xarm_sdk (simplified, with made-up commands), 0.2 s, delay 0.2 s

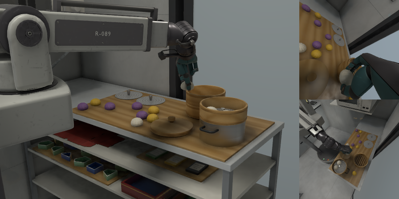R 662 83 176, 18 -12 -98, 56 83 1, 40, tips 15 18 122, 24 73 123, 6 73 123, -8 31 76, -18 32 69. Base. Camera -195 -826 523, 57 76 -31, 79 -61 -2
arm.set_servo_cartesian([662.3, 83.0, 176.1, 179.6, 12.5, 145.9])
arm.set_gripper_position(366)
arm.move_thumb(14.8, 18.2, 122.0)
arm.move_index(24.1, 73.5, 123.1)
arm.move_middle(6.3, 73.2, 122.7)
arm.move_ring(-8.2, 30.5, 76.3)
arm.move_little(-17.8, 31.8, 68.7)
base.move(0.0, 0.0, 0.0)

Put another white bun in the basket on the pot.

arm.set_servo_cartesian([691.7, -10.9, 203.5, 180.0, 12.7, 147.9])
arm.set_gripper_position(345)
arm.move_thumb(14.9, 20.2, 121.6)
arm.move_index(23.9, 73.2, 123.0)
arm.move_middle(6.3, 73.1, 122.5)
arm.move_ring(-8.2, 30.3, 75.8)
arm.move_little(-17.1, 32.2, 69.4)
